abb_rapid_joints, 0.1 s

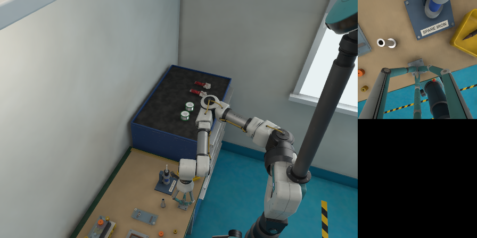R joints 94 34 -105 130 80 -79 -114, 435 -37 32, 0 0 -100, -85 -52 0, 6, tips 0 -10 199, 8 4 199, -9 5 199. Torso joints 303. Camera 357 721 1340, 12 -72 -69, -98 -20 4
MoveAbsJ [93.7,34.0,-104.8,130.1,79.7,-78.9,-114.1], vmax, fine, tool0;
g_MoveTo 6.3;
Set_thumb [0.0,-9.9,198.7];
Set_index [7.7,4.3,199.4];
Set_middle [-8.6,5.0,199.3];
Set_torso [302.6];

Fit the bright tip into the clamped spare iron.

MoveAbsJ [94.4,34.2,-104.2,130.5,80.8,-79.3,-114.2], vmax, fine, tool0;
g_MoveTo 0.0;
Set_thumb [0.0,-0.1,195.3];
Set_index [-6.5,-4.2,193.0];
Set_middle [5.3,-2.3,194.0];
